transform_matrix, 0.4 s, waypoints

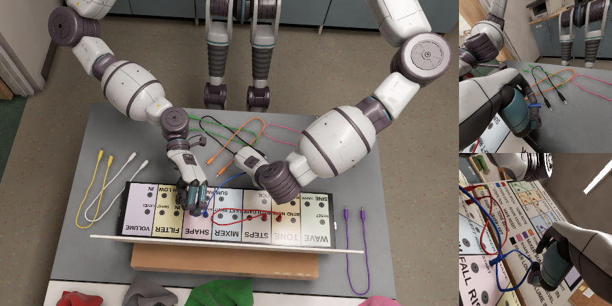R 751 -122 151, 83 -11 -54, 51 54 67, 12, tips 25 35 133, 26 81 135, 8 54 93. L 573 56 65, -15 9 -98, 62 78 -2, 0, tips 24 -42 133, 28 -68 136, 9 -55 79. Base. Camera 1060 -17 1194, -43 0 -90, -6 100 3
right matrix: -0.215 0.511 0.832 0.751 0.835 0.538 -0.114 -0.122 -0.506 0.671 -0.543 0.151; gripper: 0.012; thumb: 0.025 0.035 0.133; index: 0.026 0.081 0.135; middle: 0.008 0.054 0.093
left matrix: -0.770 0.620 -0.151 0.573 0.614 0.784 0.092 0.056 0.176 -0.022 -0.984 0.065; gripper: 0.000; thumb: 0.024 -0.042 0.133; index: 0.028 -0.068 0.136; middle: 0.009 -0.055 0.079
base: 0.000 0.000 0.000

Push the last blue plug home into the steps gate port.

right matrix: -0.214 0.512 0.832 0.751 0.836 0.537 -0.116 -0.122 -0.506 0.670 -0.543 0.150; thumb: 0.025 0.036 0.133
left matrix: -0.884 0.464 0.054 0.604 0.459 0.885 -0.077 0.056 -0.083 -0.043 -0.996 0.086; thumb: 0.025 -0.051 0.129; index: 0.029 -0.061 0.132
